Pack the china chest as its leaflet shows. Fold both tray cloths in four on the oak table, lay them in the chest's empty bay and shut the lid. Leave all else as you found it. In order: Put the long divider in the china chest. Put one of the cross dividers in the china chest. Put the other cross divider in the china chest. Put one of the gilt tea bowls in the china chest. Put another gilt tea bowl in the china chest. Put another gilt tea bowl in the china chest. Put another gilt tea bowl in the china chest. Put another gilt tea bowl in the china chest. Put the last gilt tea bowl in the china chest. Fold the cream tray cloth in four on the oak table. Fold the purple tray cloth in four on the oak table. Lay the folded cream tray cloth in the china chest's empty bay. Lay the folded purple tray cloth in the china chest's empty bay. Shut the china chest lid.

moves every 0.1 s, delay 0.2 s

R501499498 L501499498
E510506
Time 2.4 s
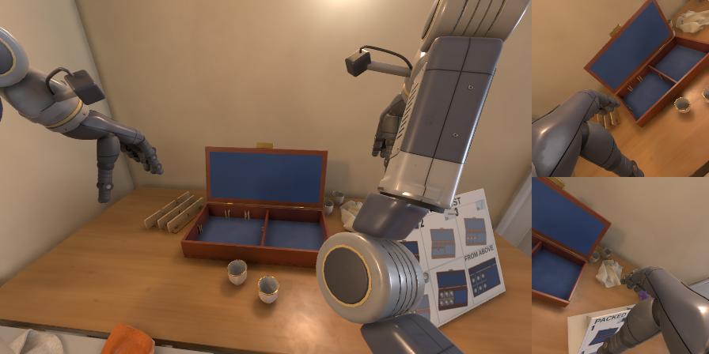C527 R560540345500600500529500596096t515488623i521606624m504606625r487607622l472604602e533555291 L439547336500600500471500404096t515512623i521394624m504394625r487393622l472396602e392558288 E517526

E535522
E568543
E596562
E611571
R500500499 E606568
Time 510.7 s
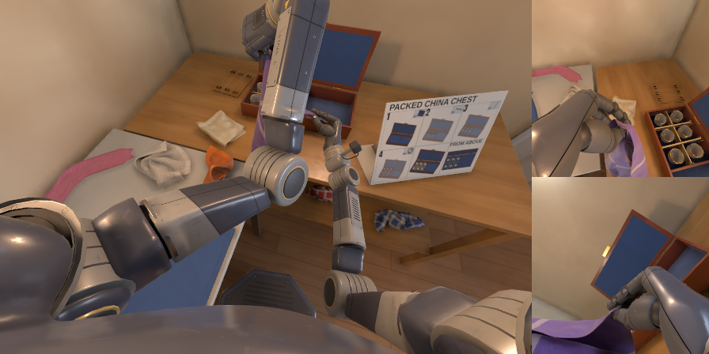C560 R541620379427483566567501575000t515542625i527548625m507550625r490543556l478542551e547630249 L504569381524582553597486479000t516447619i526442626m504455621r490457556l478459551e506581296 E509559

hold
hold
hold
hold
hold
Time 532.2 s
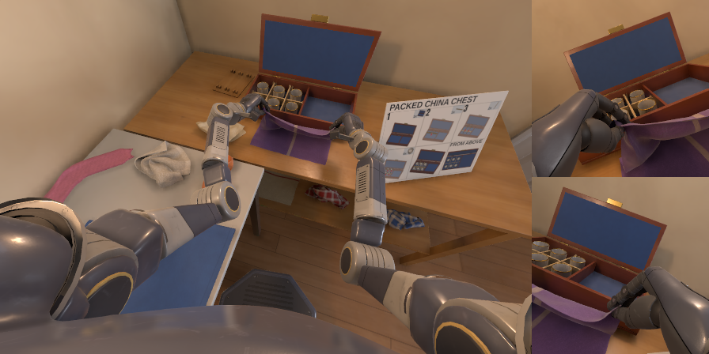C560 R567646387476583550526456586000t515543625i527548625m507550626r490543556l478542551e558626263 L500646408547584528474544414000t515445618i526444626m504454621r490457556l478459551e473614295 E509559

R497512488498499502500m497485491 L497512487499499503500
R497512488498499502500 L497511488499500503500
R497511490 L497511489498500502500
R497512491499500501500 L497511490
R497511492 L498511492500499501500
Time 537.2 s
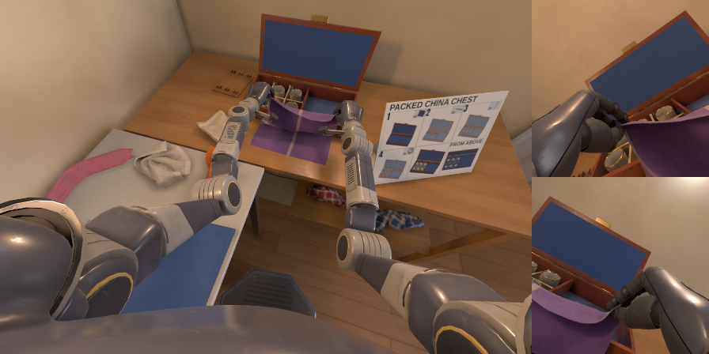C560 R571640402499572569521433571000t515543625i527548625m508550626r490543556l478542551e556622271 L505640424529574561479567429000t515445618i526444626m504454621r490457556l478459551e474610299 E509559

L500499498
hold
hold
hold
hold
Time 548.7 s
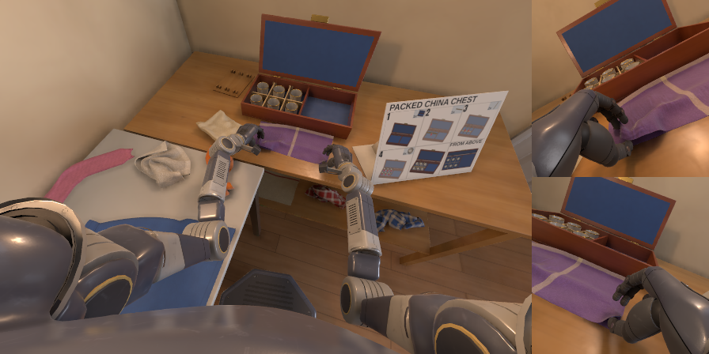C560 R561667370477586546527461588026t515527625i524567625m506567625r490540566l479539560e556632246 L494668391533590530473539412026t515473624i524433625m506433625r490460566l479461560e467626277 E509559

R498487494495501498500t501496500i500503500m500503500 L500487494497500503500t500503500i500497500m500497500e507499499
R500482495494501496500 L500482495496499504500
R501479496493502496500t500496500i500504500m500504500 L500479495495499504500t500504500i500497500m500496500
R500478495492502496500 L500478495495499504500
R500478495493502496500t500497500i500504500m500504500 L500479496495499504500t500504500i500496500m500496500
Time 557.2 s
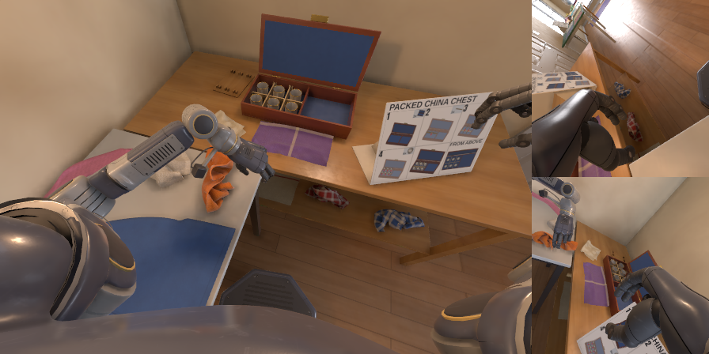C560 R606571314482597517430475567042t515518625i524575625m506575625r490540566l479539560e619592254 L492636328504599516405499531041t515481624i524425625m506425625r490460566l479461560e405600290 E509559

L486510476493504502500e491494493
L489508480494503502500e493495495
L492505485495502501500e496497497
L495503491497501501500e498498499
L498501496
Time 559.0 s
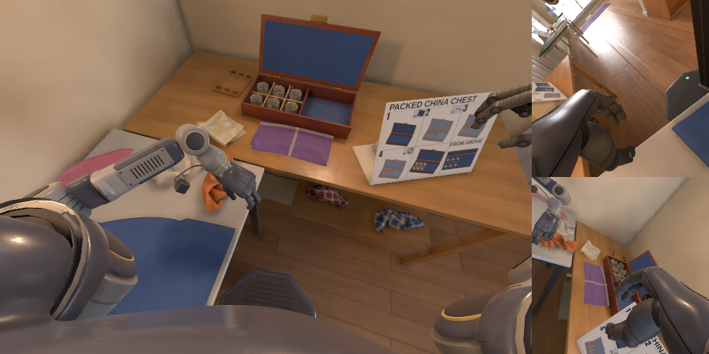C560 R606571314482597517430475567042t515518625i524575625m506575625r490540566l479539560e619592254 L484643313500600500408500540041t515481624i524425625m506425625r490460566l479461560e398596284 E509559

B516491503
B524487505
B531483506
B538480507
B543476508
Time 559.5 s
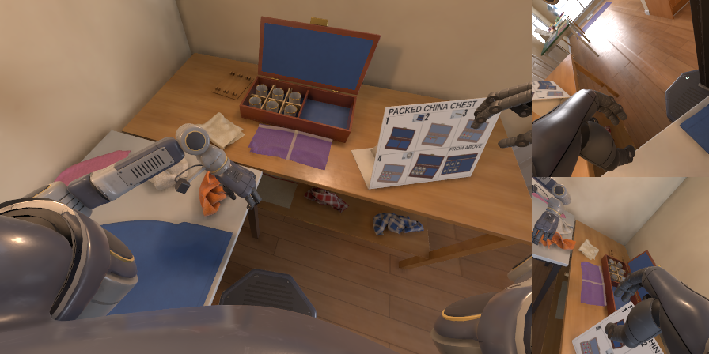C559 R607570314482597518430475567042t515518625i524575625m506575625r490540566l479539560e620592255 L484643313500600500408500540041t515481624i524425625m506425625r490460566l479461560e399596286 E509559

B548474509
B552472510
B555471511
B556470512
B557470511
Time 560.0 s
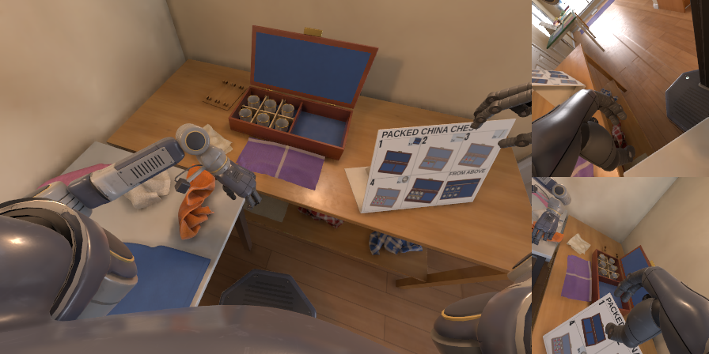C559 R607571314482597518430475567042t515518625i524575625m506575625r490540566l479539560e620592254 L484643313500600500408500540041t515481624i524425625m506425625r490460566l479461560e398596285 E509559

B557470511
B555470511
B552471511
B549474509
B545477508
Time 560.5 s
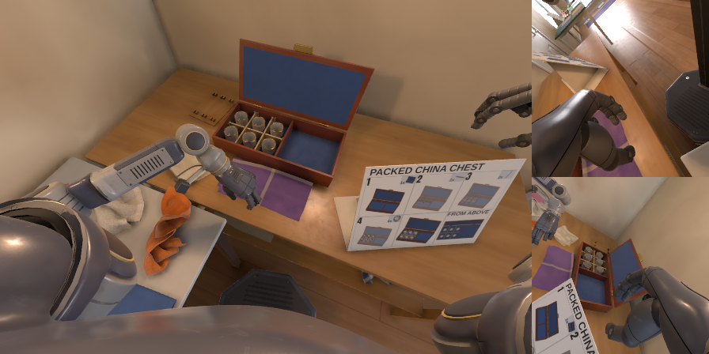C560 R606571314482597517430475567042t515518625i524575625m506575625r490540566l479539560e619592253 L484643312500600500408500540041t515481624i524425625m506425625r490460566l479461560e398596284 E509559

B539479508
B532482507
B526486505
R498498496501500500500 L499499497 B519490503
B511494502
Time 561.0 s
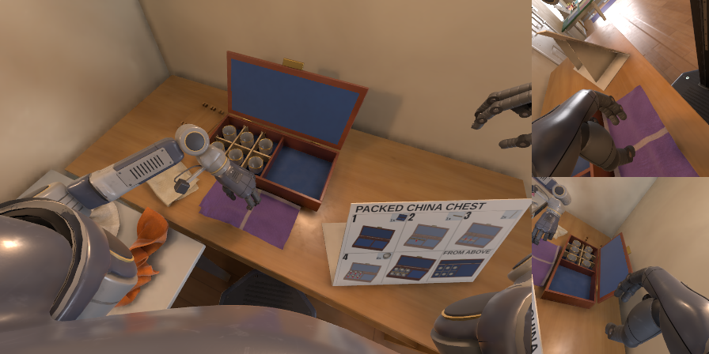C560 R606571313482597517430475567042t515518625i524575625m506575625r490540566l479539560e619592253 L484643312499600500408500540041t515481624i524425625m506425625r490460566l479461560e397596283 E509559

hold
hold
hold
hold
hold
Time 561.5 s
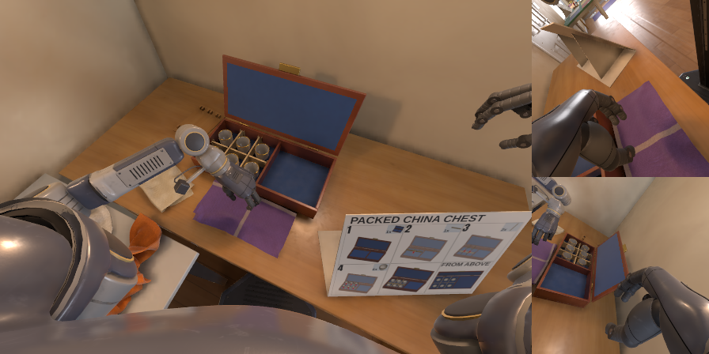C560 R606571313481597518430474567042t515518625i524575625m506575625r490540566l479539560e619592253 L484643312500600500408500540041t515481624i524425625m506425625r490460566l479461560e397596284 E509559

hold
hold
hold
hold
hold
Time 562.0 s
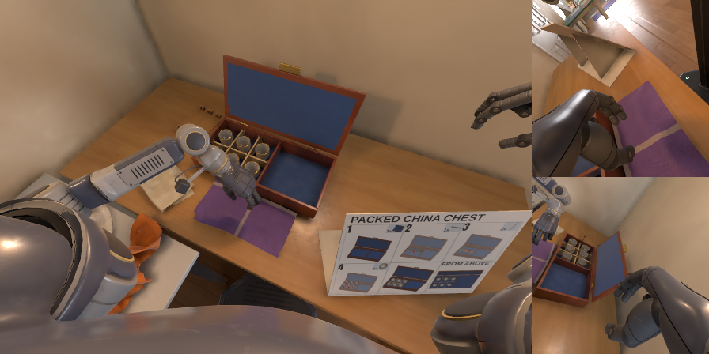C560 R606571314481597518430474567042t515518625i524575625m506575625r490540566l479539560e619592253 L484643312500600500408500540041t515481624i524425625m506425625r490460566l479461560e398596284 E509559

L500502499t500501500i500499500m500499500
L500504500t500504500i500496500m500496500
L500507500
L500510499t500504500i500496500m500496500
L500512498t500504500i500497500m500497500
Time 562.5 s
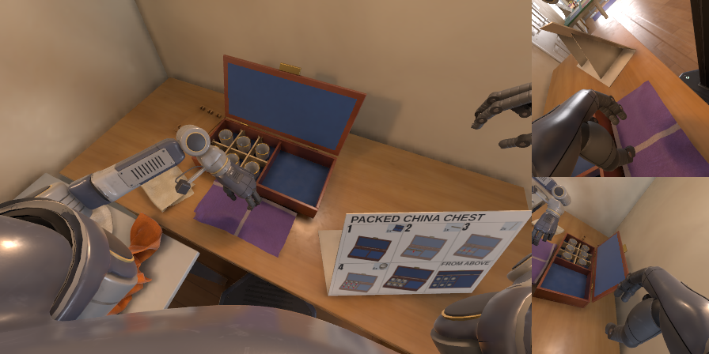C560 R606571314482597518430474567042t515518625i524575625m506575625r490540566l479539560e619592254 L484644313500600500408500540043t515482624i524424625m506424625r490460566l479461560e398597284 E509559

L499512499i500497500m500497500
L499512500t500504500i500496500m500496500
L500512499
L500512499500501499500t500505500i500495500m500495500
L500512500i500497500m500497500
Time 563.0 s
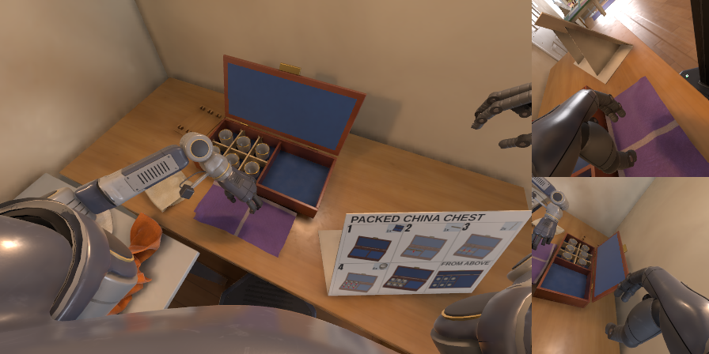C560 R606571314482597518430474567042t515518625i524575625m506575625r490540566l479539560e619592254 L484651313500600500408500540054t515488624i524419625m506419625r490460566l479461560e399599283 E509559

L500512499t501505500i500495500m500495500
L500512499i500497500m500497500
L500512500t500505500i500494500m500494500
L500512499t500503500i500497500m500497500
L500513499t500506500i500495500m500495500e502502500
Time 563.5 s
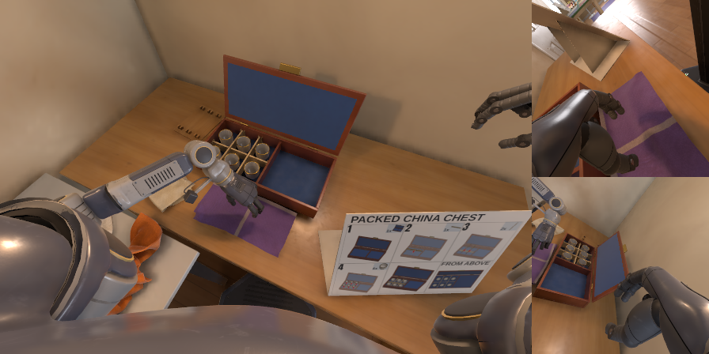C560 R606571314482597518430474567042t515518625i524575625m506575625r490540566l479539560e619592254 L485658313500600500409500541067t515494624i524412625m507412625r490460566l479461560e401602281 E509559

L500512500t500504500
L499511500t500505500i500495500m500495500
L500510499
L500509499
L499508499
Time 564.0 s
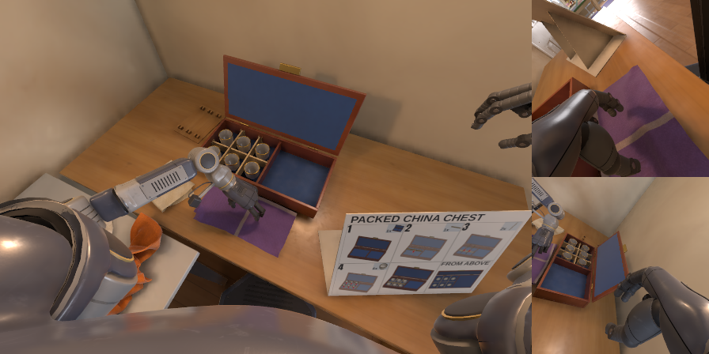C560 R606571314482597518430474567042t515518625i524575625m506575625r490540566l479539560e619592254 L485665313500600500409501541079t515500624i524406625m507406625r490460566l479461560e402604281 E509559

L499507499
L499506499
L500506499
L500506499
L499505499
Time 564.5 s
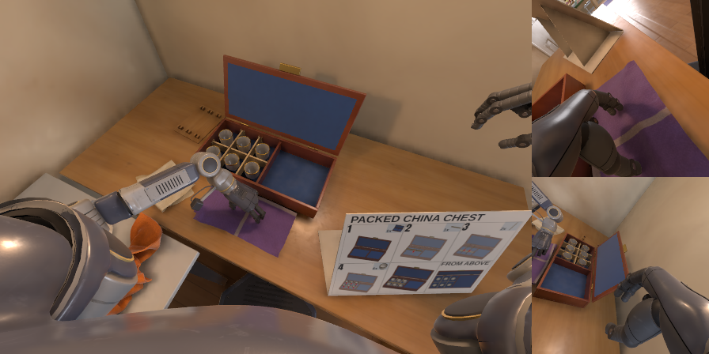C560 R606571314482597518430474567042t515518625i524575625m506575625r490540566l479539560e619592254 L485670313500600500409500541083t515502624i524404625m507404625r490460566l479461560e403606280 E509559

L499503500
hold
hold
Lt500499500m499501500
Lt500490501i499505501m499505501r500500499l500500499
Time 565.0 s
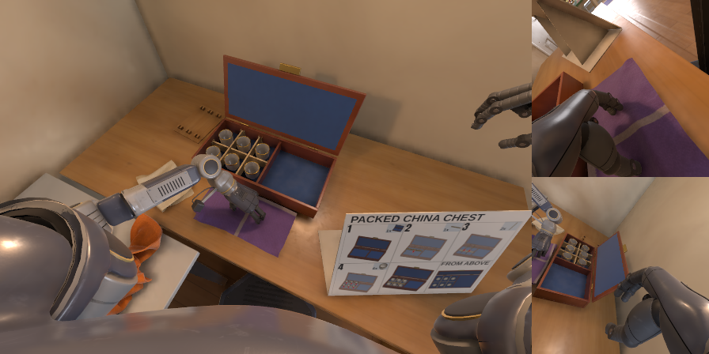C560 R606571314482597518430474567042t515518625i524575625m506575625r490540566l479539560e619592254 L485672313501600500409501541084t515502624i524404625m507404625r490460566l479461560e404607280 E509559

Lt501480501i499510501m499510500r500500497l500500497
Lt501474500i499513501m500514500
L499501499t501474498i499513500m500514499r500500497
Lt501479496i500512499m500512498r500500497l501499497
Lt501488497i500510499m500508499l501500498
Lt500502500i500504499m500502500r500500499l501500499
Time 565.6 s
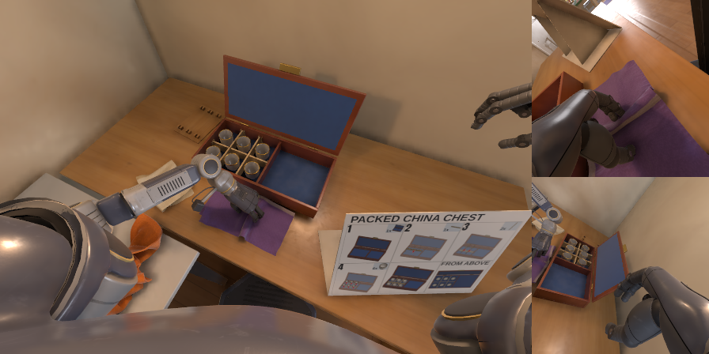C560 R606571314482597518430474567042t515518625i524575625m506575625r490540566l479539560e619592254 L485672313500600500409500541043t516476624i523417626m506419625r490460563l479461557e404607280 E509559

Lt499517502i500495500m500493501r500500502l500500502
Lt499524502i501489500m500488501r500500504l500501503
Lt499520501i501489500m500490501
Lt499516500i501490500l500500502
Lt500511500i500494500r500500502
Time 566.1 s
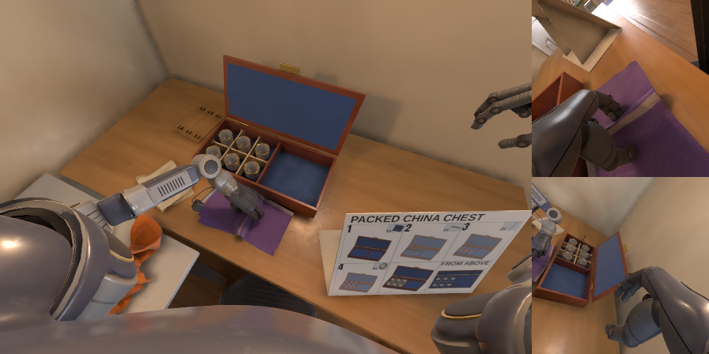C560 R606571314482597518430474567042t515518625i524575625m506575625r490540566l479539560e619592254 L485672313501600500409501541055t515485624i523416626m506415625r490460564l479461557e404607280 E509559

Lt500508500i500498500l500500501
Lt500499500i500504500m500501500l500500501
Lt500486500m500505500r500499499
Lt502468497i499512500m500513498r500500497l500499498
Lt503455491i498519499m500520496l501500497
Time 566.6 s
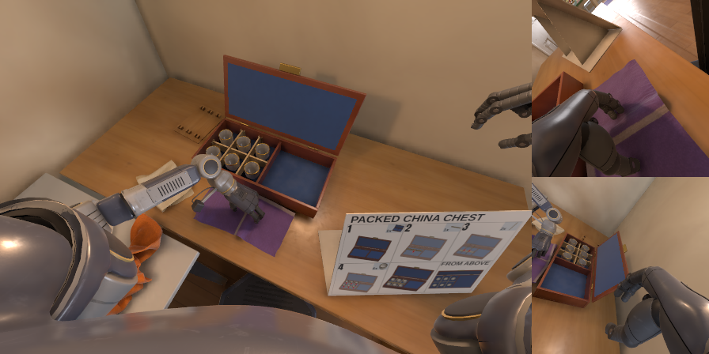C560 R606571314482597518430474567042t515518625i524575625m506575625r490540566l479539560e619592254 L485672313501600500409501541070t515498624i524411625m506413625r490460566l479461559e404607280 E509559

Li499519498m500518496r500500497l501500497
Lt501481494i499514498m500512498l501500498
Lt500503501i500503499m500501501l500499500
Lt498524507i501491501m500489503r500500502l500500502
Lt498534508i501485502m500482504l500501502
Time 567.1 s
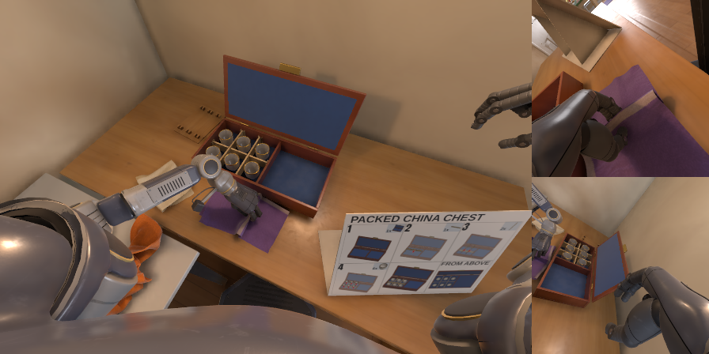C560 R606571314482597518430474567042t515518625i524575625m506575625r490540566l479539560e619592254 L485672313500600500409501541004t517453617i522433624m506435621r491460562l479461556e404607280 E509559

Lt498529505i501485502l500501503
Li501487501r500500502
Lt500510500i501492500m500497500
Lt500506500i501494500m500498500
hold
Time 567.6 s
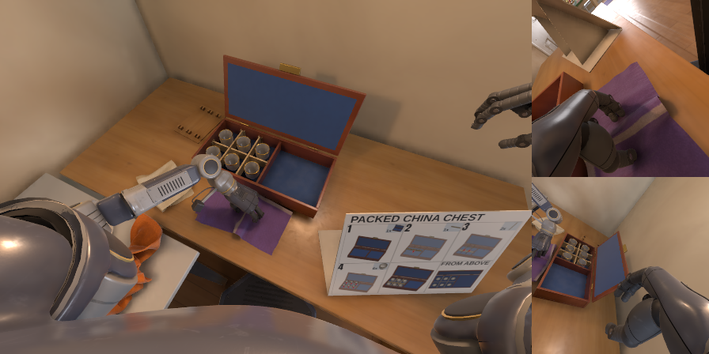C560 R606571314482597518430474567042t515518625i524575625m506575625r490540566l479539560e619592254 L485672313501600500409501541055t515487625i524417626m506418625r491460565l479461559e404607280 E509559

Lt500503499i500499499
Lt500498500i500501500m500502501
Lt500496500i500504500m500503500
Li500506500
hold
Lt500493500m500503500
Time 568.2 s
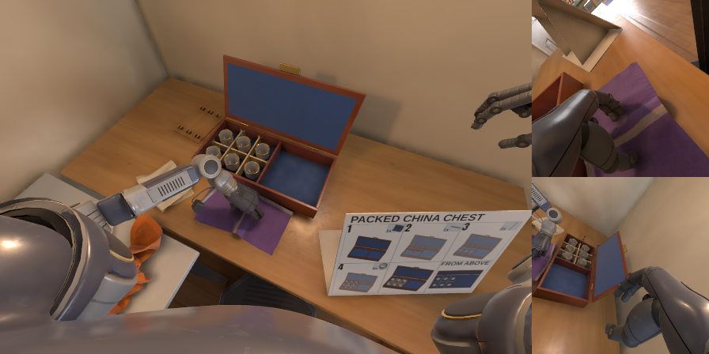C560 R606571314482597518430474567042t515518625i524575625m506575625r490540566l479539560e619592254 L485672313501600500409501541057t515489624i524415626m506418625r491460566l479461560e404607280 E509559

Lt501479497i499508499m500510498r499499498l500499498
Lt503468493i498514498m500515496r500500497l501500497
Lt502477495i499512499m500512497
Lt501492499m500507500r500500497l501500497
Lt499504503r500500497
